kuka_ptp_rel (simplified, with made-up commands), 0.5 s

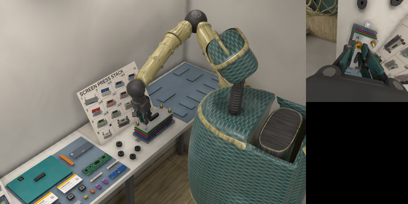R joints 119 35 61 130 103 85 3, 526 -125 139, -3 -30 -95, 99 -11 1, 18. Torso joints 645. Base. Camera -267 1083 1306, 42 -68 -59, -85 -53 1

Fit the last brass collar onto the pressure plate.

PTP_REL {A1 -0.14, A2 0.87, A3 -0.84, A4 0.90, A5 -0.42, A6 -0.36, A7 1.66}
GRIP(7.6)
